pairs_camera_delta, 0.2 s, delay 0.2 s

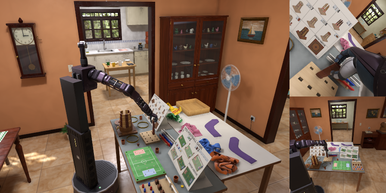R 87 252 1916, 1 93 38, 89 -18 42, 27, tips 13 19 104, 20 59 105, 5 60 105, -9 34 56, -18 33 50. Base. Camera 1127, -2 -93 -38

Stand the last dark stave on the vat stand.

position x=+0 y=+3 z=+1 rotation rx=+0.0 ry=+0.1 rz=-0.1 grip=-11 thumb thumb_x=+0 thumb_y=+8 thumb_z=+0 index index_x=-1 index_y=-5 index_z=+0 middle middle_x=-2 middle_y=-6 middle_z=-1 ring ring_x=+0 ring_y=+0 ring_z=+0 little little_x=+0 little_y=+0 little_z=+1 | base forward=+0 left=+0 turn_left=+0.0
